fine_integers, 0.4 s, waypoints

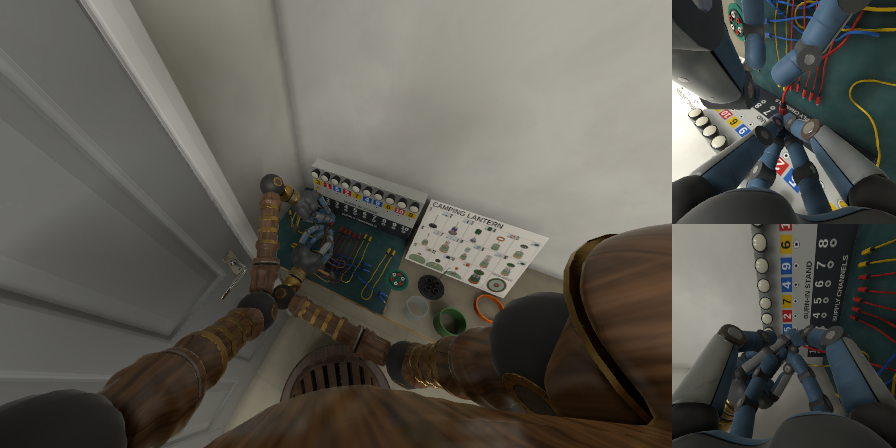R 593 -58 197, 78 -62 1, 46 57 -69, 36, tips 0 -28 179, 27 0 179, 0 28 179, -28 0 179. L 682 -92 181, -9 -70 -71, -32 70 -64, 0, tips 0 10 182, 9 -1 184, -1 -8 183, -9 1 183. Base. Head -10 54. Camera 108 -12 946, 57 -11 -81, -18 -98 0
59294,-5844,19723,-695,16766,-11073,3607,0,-2791,17879,2737,22,17864,-38,2776,17898,-2763,-24,17873,68162,-9176,18087,3942,-26984,10822,0,0,977,18232,942,-122,18353,-65,-838,18302,-896,90,18329,0,0,0,-1827,9484

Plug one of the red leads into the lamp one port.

59677,-4281,19487,-640,16806,-11004,3596,0,-2793,17875,2746,21,17861,-38,2787,17895,-2774,-24,17870,68049,-9230,18470,3446,-26639,11065,0,0,-3075,15259,-4646,23,13801,9,4861,13688,4834,40,13661,-4,1,1,-1824,9468
